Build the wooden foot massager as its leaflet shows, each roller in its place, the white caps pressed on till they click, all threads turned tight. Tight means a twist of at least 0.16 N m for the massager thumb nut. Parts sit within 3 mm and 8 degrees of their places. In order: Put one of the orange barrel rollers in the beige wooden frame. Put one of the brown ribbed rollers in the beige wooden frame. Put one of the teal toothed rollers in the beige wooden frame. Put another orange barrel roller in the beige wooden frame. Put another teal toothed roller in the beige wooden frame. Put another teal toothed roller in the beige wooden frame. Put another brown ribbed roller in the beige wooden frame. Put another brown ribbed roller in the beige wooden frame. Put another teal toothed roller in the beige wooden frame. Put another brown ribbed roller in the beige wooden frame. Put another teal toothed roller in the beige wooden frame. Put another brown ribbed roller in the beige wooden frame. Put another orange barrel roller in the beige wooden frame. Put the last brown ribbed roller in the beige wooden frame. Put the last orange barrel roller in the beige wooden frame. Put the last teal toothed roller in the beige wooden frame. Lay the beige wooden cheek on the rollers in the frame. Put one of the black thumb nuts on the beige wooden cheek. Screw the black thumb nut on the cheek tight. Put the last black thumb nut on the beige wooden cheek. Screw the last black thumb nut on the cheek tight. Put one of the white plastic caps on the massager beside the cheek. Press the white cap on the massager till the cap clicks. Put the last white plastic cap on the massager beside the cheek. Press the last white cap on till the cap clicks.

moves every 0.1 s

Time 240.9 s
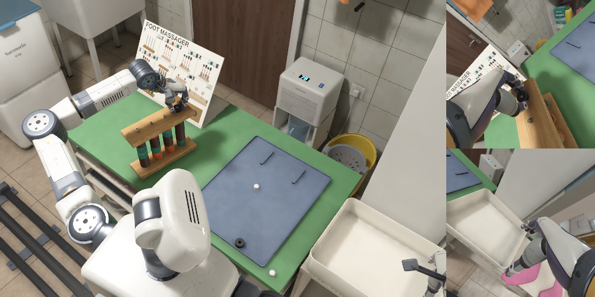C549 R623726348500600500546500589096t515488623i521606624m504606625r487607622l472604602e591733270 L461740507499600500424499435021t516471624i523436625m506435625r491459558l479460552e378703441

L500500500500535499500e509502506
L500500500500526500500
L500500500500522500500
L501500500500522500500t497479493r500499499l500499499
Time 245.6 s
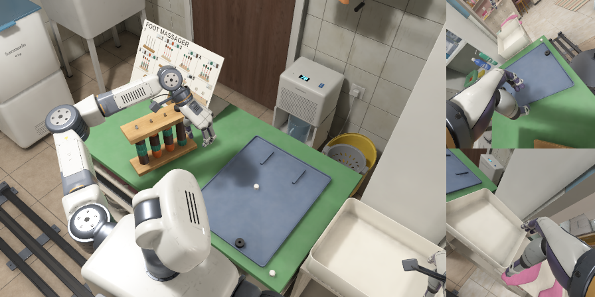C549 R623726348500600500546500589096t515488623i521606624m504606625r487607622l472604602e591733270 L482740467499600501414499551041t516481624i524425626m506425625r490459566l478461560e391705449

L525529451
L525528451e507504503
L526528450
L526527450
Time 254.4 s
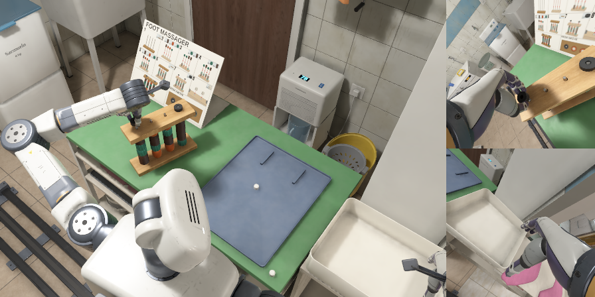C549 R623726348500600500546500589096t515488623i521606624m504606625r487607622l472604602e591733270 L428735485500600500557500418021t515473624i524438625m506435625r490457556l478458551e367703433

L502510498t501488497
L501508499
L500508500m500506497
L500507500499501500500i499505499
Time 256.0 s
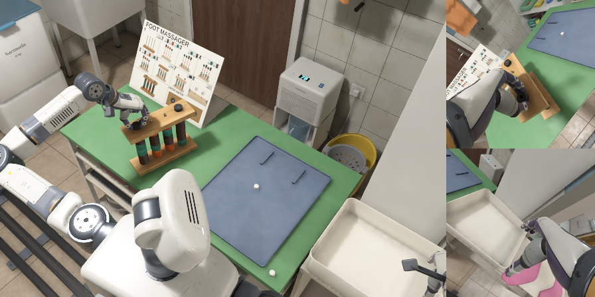C549 R623726348500600500546500589096t515488623i521606624m504606625r487607622l472604602e591733270 L429739484500600500409499459021t515473624i523438626m506436624r490457556l478458551e353709416

Re500501500 L501501499500560500500e521492529
L501501499500560500500t500489497m500505499
L501500500500560500500
L501501499499560500500
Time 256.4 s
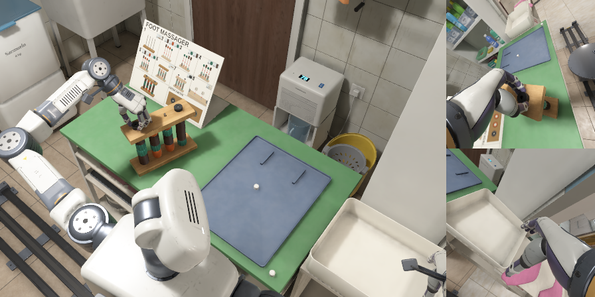C549 R623726348500600500546500589096t515488623i521606624m504606625r487607622l472604602e591733270 L428739484500600501407500537021t516474624i523438626m506437625r490457556l478458551e362706428

L501501499499551500500e534492531
L501501500499537500500
L501500500500521501500t497487497m500503499
hold
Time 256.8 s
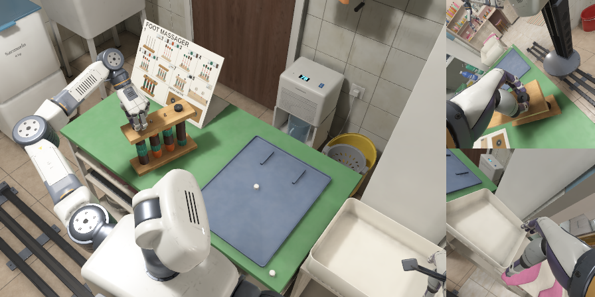C549 R623726348500600500546500589096t515488623i521606624m504606625r487607622l472604602e592733270 L428739483501600500433500574021t516474624i523438626m506437625r490457556l478458551e372704437

hold
hold
L502501500500501501500t498491498i500503499m500502499
Lt500497500i500501500m500501500
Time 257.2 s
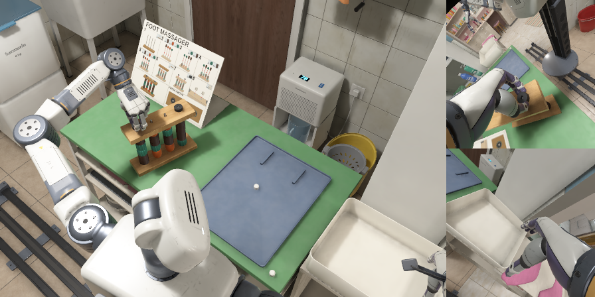C549 R623726348500600500546500589096t515488623i521606624m504606625r487607622l472604602e592733270 L428739483500600500434500575022t516474624i523438626m506436625r490457556l478458551e373704438

L502501501500498501500t500501500i500499500m500499500
L501501502500491501500t500503500i500496500m500496500
L501501501500474501500t499504500i500493500m500493500
L500501500500458500500t499504499i500490499r500501502l500501501
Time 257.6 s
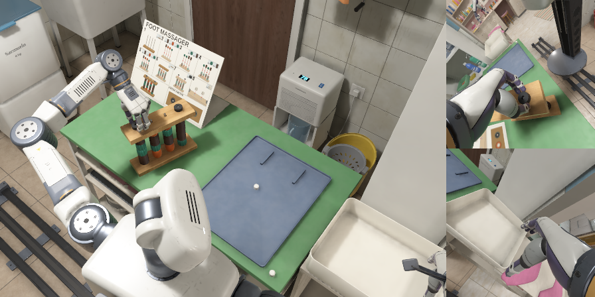C549 R623726348500600500546500589096t515488623i521606624m504606625r487607622l472604602e591733270 L429739484499600500419500559031t516479625i523433626m506432625r490457556l478458551e371705436

L498500500500448500500t499503500i500493500r500502506l501502505
L498500500500445500500t499500500i500497500m500498500r500502505l500502504
L499499500500445500500t499498500r500503505l501501506
L501499500501445500500t500497500r500502503
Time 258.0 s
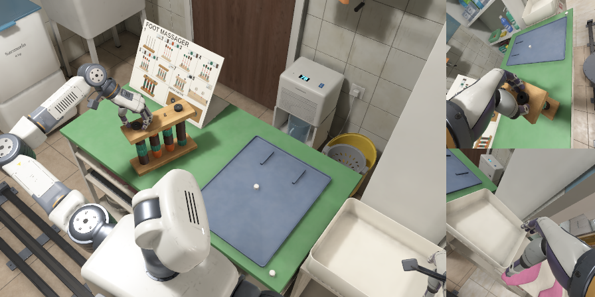C549 R623726348500600500546500589096t515488623i521606624m504606625r487607622l472604602e591733270 L429739484499600499400499491035t515479624i523429625m506429625r490460562l478461557e359708424

L500500500501446500500t500498500r500501503l501500504
L500500500501446500500l500500502
L500500500501446500500r500500502
L500499500501446500500r500499501
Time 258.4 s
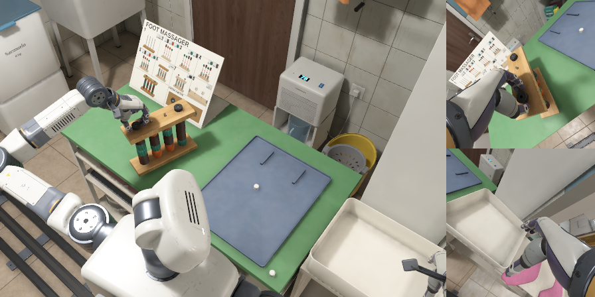C549 R623726348500600500546500589096t515488623i521606624m504606625r487607622l472604602e591733270 L429739484499600499432499427034t515478624i523429625m506429625r490461565l478461559e352710415

L500499501501446500500r500499501
L501500501500446500500r500499501
L501500501500445500500e517492523
L500500501500445500500
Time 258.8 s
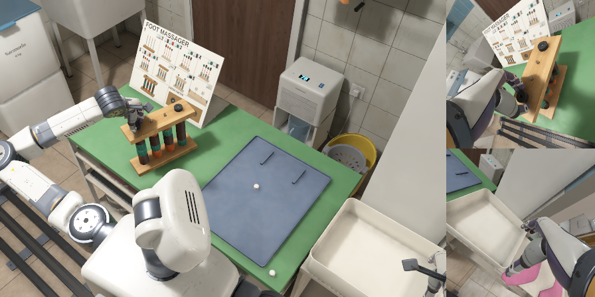C549 R623726348500600500546500589096t515488623i521606624m504606625r487607622l472604602e591733270 L429739484500600499498499400034t515478624i523429625m506429625r490460566l478461559e355709419

L500500501501446501500e529485534
L500501500500448501500
L500499500500457501500
L500500500499470501500
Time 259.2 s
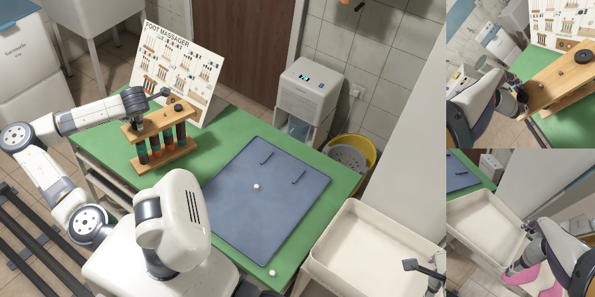C549 R623726348500600500546500589096t515488623i521606624m504606625r487607622l472604602e591733270 L429739484501600501558500418034t515478624i523429625m506429625r490460566l478461559e365704431

L499500500499485501500
hold
hold
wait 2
Lt500495500i500505500m500504500
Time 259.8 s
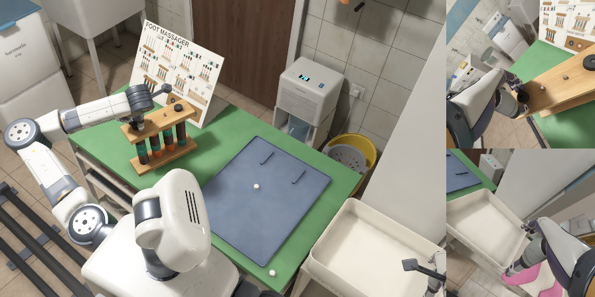C549 R623726348500600500546500589096t515488623i521606624m504606625r487607622l472604602e591733270 L428739484500600500564500423034t515478624i523429625m506429625r490460566l478461559e368703434

L500501499500501500500
Lt500495500i500505500m500504500
L500500500500502500500t500495500i500505500m500504500
L500500500t500496500i500501500m500504500
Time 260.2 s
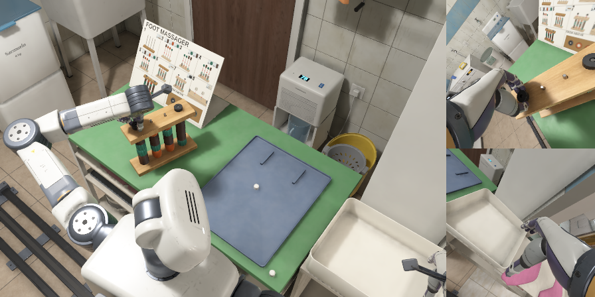C549 R623726348500600500546500589096t515488623i521606624m504606625r487607622l472604602e591733270 L428739484500600500563500422024t515473625i524434626m506433625r490460566l478461559e368703433

L500500500500503500500t500499500i500502500m500501500
L500500500500506500500t500494498i500503499m500501499r500500499l500500499
L500500500500513500500t501490497i499506498m500504498r500500497l501500497
L500500500500530500500
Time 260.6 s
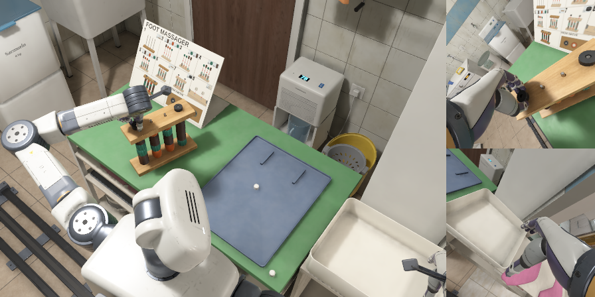C549 R623726348500600500546500589096t515488623i521606624m504606625r487607622l472604602e591733270 L428739484500600500556500417022t516471624i524435626m506433625r490460565l479460558e366704432

L500500500500547500500t500489497i499506498m500505498r500500497
L500500499500558500500r500500497l500500498
L500500500500560500500t500489497l500500498
L501500500500559499500m500505499r500500497l500500498
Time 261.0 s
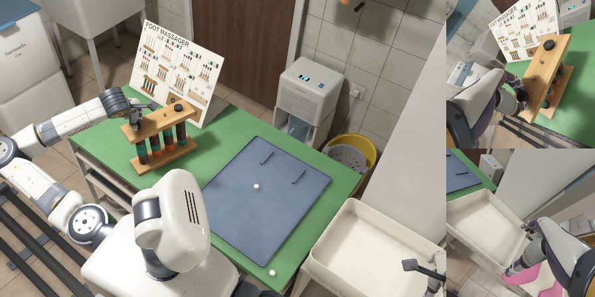C549 R623726348500600500546500589096t515488623i521606624m504606625r487607622l472604602e591733270 L428739484499600499490499400022t516471624i524435625m506434625r490460561l479460555e355708419

L501500500500557499500r500500497l501499498
L501500500500555499500l500499498
L501500500500555499500
L501500500500555499500t501488497r500499498l500499498
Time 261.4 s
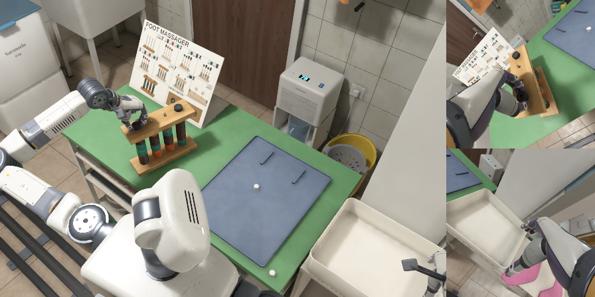C549 R623726348500600500546500589096t515488623i521606624m504606625r487607622l472604602e591733270 L428739484499600499425499434022t515472624i523436625m506434625r491460558l479459553e352710414

L501500500500556499500
Re500501500 L501500500500558499500e520492528
L502500500500560500500t501488497r499499499l500499499
L502500500500560500500
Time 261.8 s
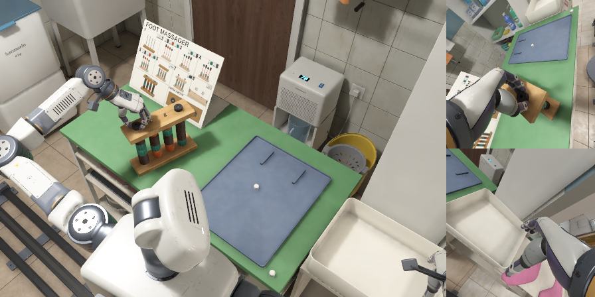C549 R623726348500600500546500589096t515488623i521606624m504606625r487607622l472604602e591733270 L428739484500600500400500505022t516472624i523436625m506435625r490459557l479458551e359707424

L502500500499561501500
L502500499499554501500t499488497r500498499e537491534
L502500499499539501500
L501499499500522501500
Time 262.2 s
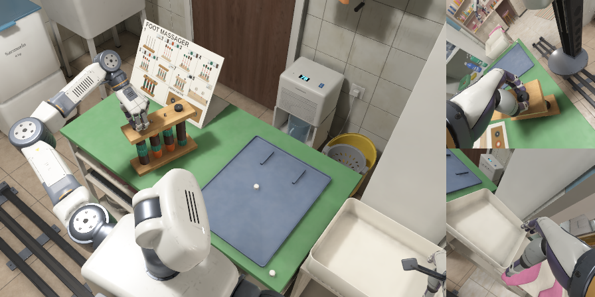C549 R623726348500600500546500589096t515488623i521606624m504606625r487607622l472604602e592733270 L428739484500600500427500568022t517472624i524436625m506435625r490457556l478458551e371704436

L501500499499511501500
hold
hold
L501500499500500501500
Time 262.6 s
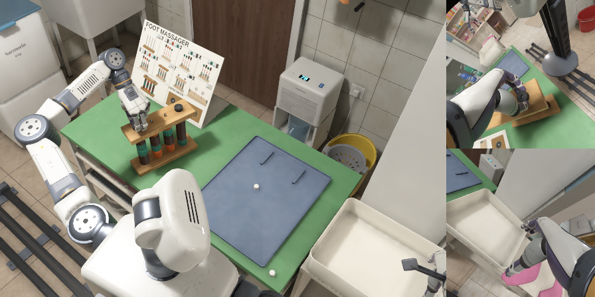C549 R623726348500600500546500589096t515488623i521606624m504606625r487607622l472604602e592733270 L428739484500600500433501575022t517472624i524436625m506435625r490457556l478458551e373704438

Lt498491498i500503500m500503499
L501500500500501501500t499497500i500501500m500501500
Lt500501500i500499500m500499500
L501500500500498501500t500503500i500497500m500497500
L500500499500490501500t500504500i500495500m500495500
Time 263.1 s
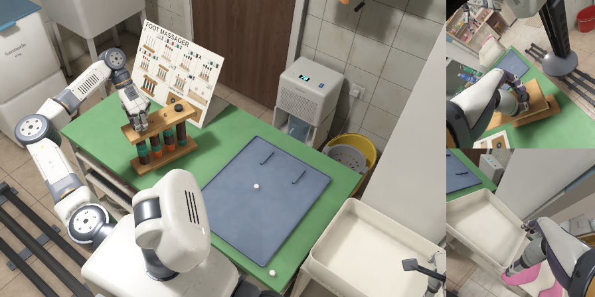C549 R623726348500600500546500589096t515488623i521606624m504606625r487607622l472604602e592733270 L429739484500600500433500574025t517474625i524434625m506434625r490457556l478458551e374704438

L499500499500474501500
L499500500500458501500
L499500500500449500500t499501500r500502504l500502502
L499500500501446500500i500499500m500499500l500501503
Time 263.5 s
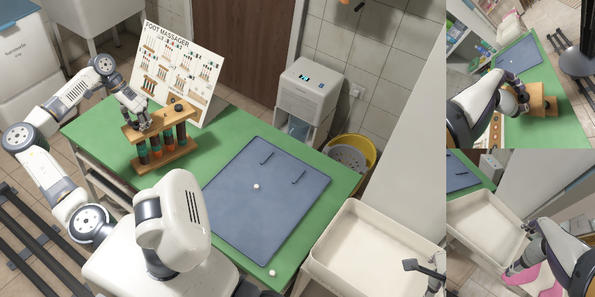C549 R623726348500600500546500589096t515488623i521606624m504606625r487607622l472604602e592733270 L429739484499600499407499536032t517477625i524430625m506430625r490457556l478458551e365706430

L499500499501445500500t498500500r500502507l501502506
L500500500501445500500l500501503
L500500500500446499500r500500503
L500500500501447500500r500500502l500500502
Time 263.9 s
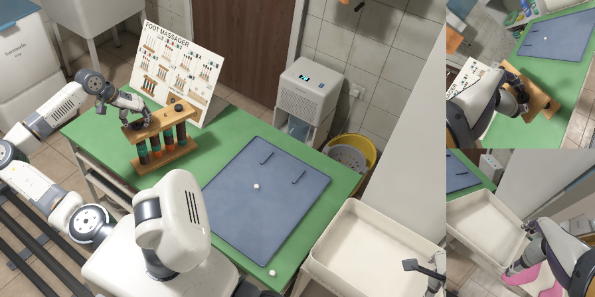C549 R623726348500600500546500589096t515488623i521606624m504606625r487607622l472604602e592733270 L429739484499600499407499464033t515477625i524429625m506429625r490459563l478460556e354709418

L500500500501446500500r500500502
L501500500501446500500
L501500500500446500500r500500502l500500502
L501499500500446500500
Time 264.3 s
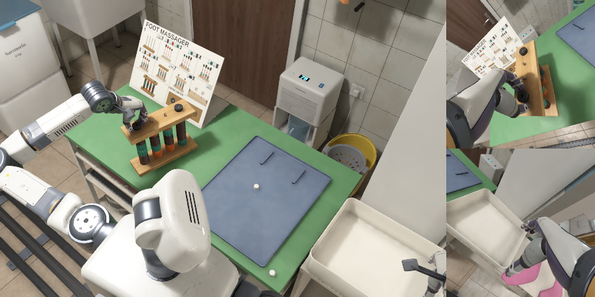C549 R623726348500600500546500589096t515488623i521606624m504606625r487607622l472604602e592733270 L428739484499600499454499411033t515477625i524429625m506429625r490459565l478460558e352710415

Re500501500 L500500501500445500500e516491523
L500500501501445500500l501501501
L500499501501445501500
L500501500500448501500
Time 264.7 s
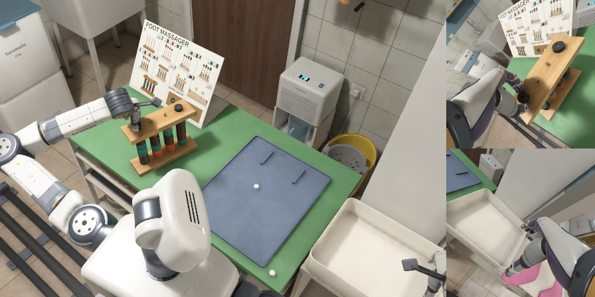C549 R623726348500600500546500589096t515488623i521606624m504606625r487607622l472604602e592733271 L429739484501600501525500403033t515477625i524429625m506429625r490459566l479461560e360706425

L500501500499458501500
L500500500499471501500
L499500499499485501500
L499500499499494501500
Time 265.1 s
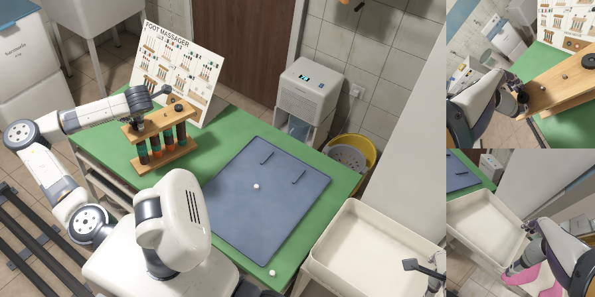C549 R623726348500600500546500589096t515488623i521606624m504606625r487607622l472604602e592733270 L429739484500600501563500423033t515477625i524429625m506429625r490459566l479461560e368704433

hold
hold
hold
L501500500t500493499i500505500m500505500
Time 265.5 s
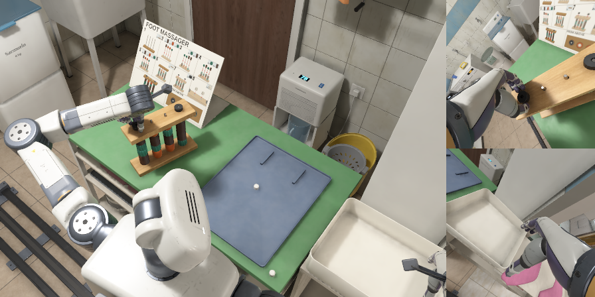C549 R623726348500600500546500589096t515488623i521606624m504606625r487607622l472604602e592733270 L428739484500600500564500423033t515477625i524430625m506429625r490459566l479461560e368704434

L502500500500501500500
Li500505500m500505500
L501501500500501500500t500501500i500505500m500505500
L500500500500502500500t500501500i500505500m500501500
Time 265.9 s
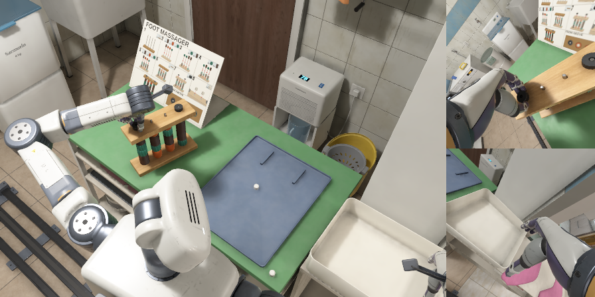C549 R623726348500600500546500589096t515488623i521606624m504606625r487607622l472604602e592733270 L429739484500600500563500423025t515474625i524435626m506434626r490459566l479461560e369704434

L500500500500503500500t501497499i499501499m500501499
L500500500500507500500t501491498i499502499m500502499r500500498l500500498
L500500500500513500500t501488497i499503498m500504498r500500497
L500500500500530500500t501491498i500503499m500503499l501500497
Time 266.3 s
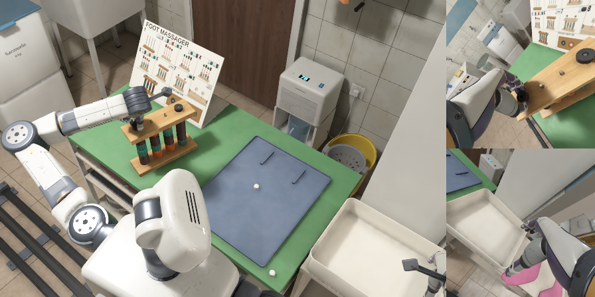C549 R623726348500600500546500589096t515488623i521606624m504606625r487607622l472604602e592733270 L429739484499600500552500415023t515472624i524435625m506434625r490459564l479461558e367704432

L500500500500547499500i500504499r500500497l501499497
L500500500500557499500m500503499r500500497
L500500500500559499500t500492498l500500498
L500500501500559500500t500491498i499504499m500504499r500500497l500500498
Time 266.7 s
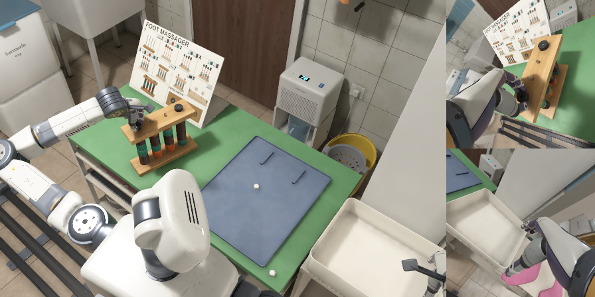C549 R623726348500600500546500589096t515488623i521606624m504606625r487607622l472604602e592733270 L429739484499600499480499402023t515473624i524435625m506434625r490459561l479461555e356708420

L500500501500557499500t500489498i499505499l500500498
L500500501500555499500m500505499r500500497l500499498
L500500501500554499500t500488497m500504499l500499498
L500500501500555499500r500499498l500499498
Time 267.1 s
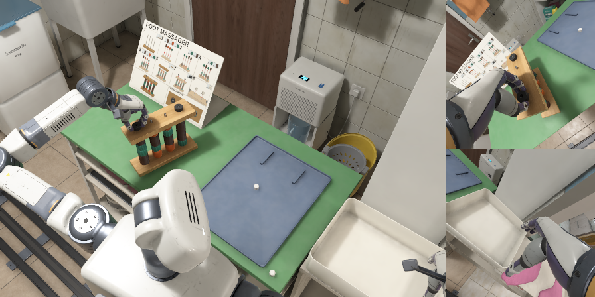C549 R623726348500600500546500589096t515488623i521606624m504606625r487607622l472604602e592733270 L429739484499600500419499441022t516473624i524436625m506435625r490460558l479460552e352710415

L501501501499557499500
Re500501500 L501501501499558499500e520491528
L501500501499559500500t498489497m500504498r499499499l500499499
L501500501499561500500
